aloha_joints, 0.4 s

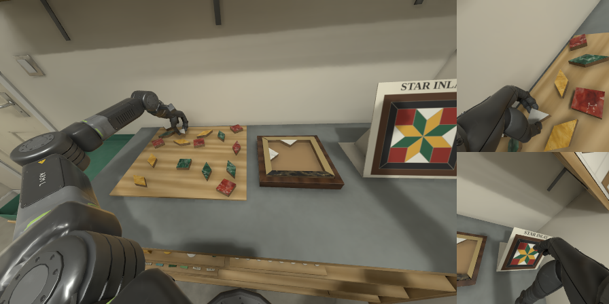R joints 133 18 -83 56 -95 95 -142, 600 -116 1229, 0 0 -100, 100 0 0, 96, tips 15 -12 123, 21 106 124, 4 106 125, -13 107 122, -28 104 102. L joints 112 85 -103 73 92 -55 -3, 494 638 890, 0 0 -100, -98 -17 0, 23, tips 15 -28 124, 24 -66 125, 7 -67 125, -10 -43 56, -22 -42 50. Torso joints 198. Base. Head 36 35. Camera 135 55 1290, 58 48 -66, 58 -81 -8
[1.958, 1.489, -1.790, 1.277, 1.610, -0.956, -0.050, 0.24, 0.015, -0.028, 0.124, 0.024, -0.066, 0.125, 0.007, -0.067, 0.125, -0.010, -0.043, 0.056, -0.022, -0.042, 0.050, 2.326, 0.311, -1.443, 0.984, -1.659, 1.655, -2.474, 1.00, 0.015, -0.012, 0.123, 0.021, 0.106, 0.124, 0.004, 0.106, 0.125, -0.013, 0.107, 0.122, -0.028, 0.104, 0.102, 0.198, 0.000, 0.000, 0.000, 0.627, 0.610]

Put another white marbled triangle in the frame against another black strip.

[1.983, 1.486, -1.743, 1.480, 1.446, -1.041, 0.229, 0.09, 0.016, -0.039, 0.122, 0.023, -0.061, 0.123, 0.006, -0.061, 0.123, -0.010, -0.043, 0.056, -0.021, -0.041, 0.051, 2.326, 0.312, -1.443, 0.984, -1.659, 1.655, -2.475, 1.00, 0.015, -0.012, 0.123, 0.021, 0.106, 0.124, 0.004, 0.106, 0.125, -0.013, 0.107, 0.122, -0.028, 0.104, 0.102, 0.198, 0.000, 0.000, 0.000, 0.627, 0.610]
